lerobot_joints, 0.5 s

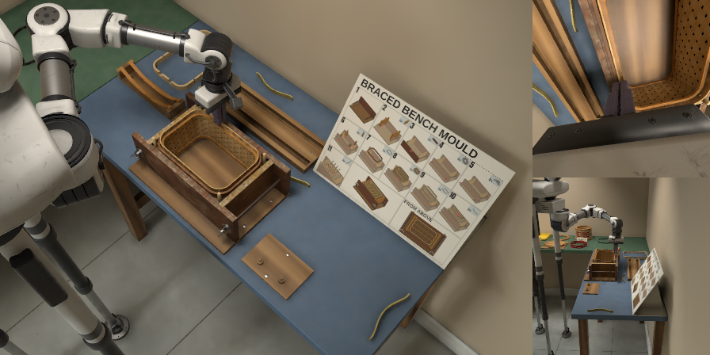R joints -76 99 94 121 -99 -85 35, 628 111 149, -6 -1 -100, -98 -20 6, 2. Torso joints 683. Base. Camera 219 -701 1264, 30 45 -84, 82 -57 -1
{"j1.pos": -75.9, "j2.pos": 98.6, "j3.pos": 93.6, "j4.pos": 120.6, "j5.pos": -98.6, "j6.pos": -84.7, "j7.pos": 34.6, "grip.pos": 2, "t1.pos": 683.2, "forward.pos": 0.0, "left.pos": 0.0, "turn_left.pos": 0.0}

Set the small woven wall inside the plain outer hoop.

{"j1.pos": -75.8, "j2.pos": 98.0, "j3.pos": 94.3, "j4.pos": 120.6, "j5.pos": -97.7, "j6.pos": -84.3, "j7.pos": 34.5, "grip.pos": 14, "t1.pos": 683.2, "forward.pos": 0.0, "left.pos": 0.0, "turn_left.pos": 0.0}
